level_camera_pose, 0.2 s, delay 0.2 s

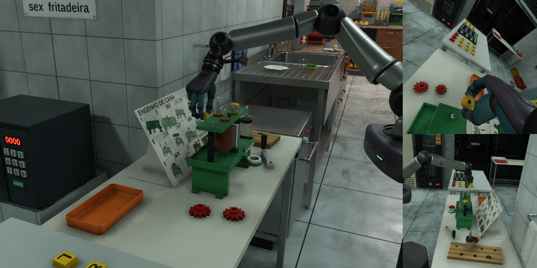R 12 354 1158, 0 100 0, -58 0 -82, 26, tips 15 26 124, 24 67 125, 5 68 125, -10 42 56, -22 42 51. Base. Camera 1380, 0 34 94, 100 -1 0
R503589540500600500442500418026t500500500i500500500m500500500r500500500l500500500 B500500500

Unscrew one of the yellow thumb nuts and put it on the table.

R492598532500600500417500444011t501523492i499490497m501490496r500500501l501500501
